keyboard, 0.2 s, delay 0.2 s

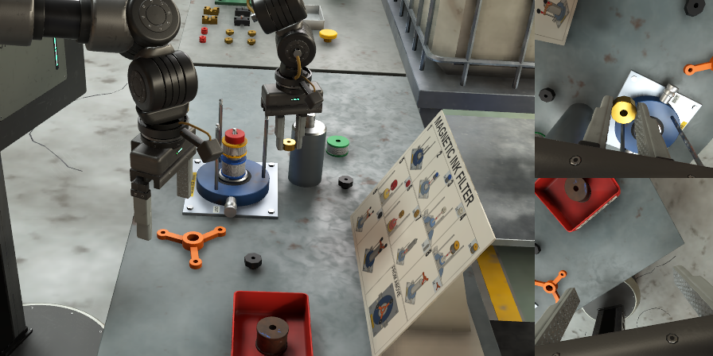R -116 664 966, 0 100 0, -38 0 -92, 110. L 83 767 1369, 1 100 0, -98 1 -22, 26. Base. Camera 947, 3 53 85, 100 -5 0

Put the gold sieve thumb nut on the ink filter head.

L> a33 r25 w29 q12 x26
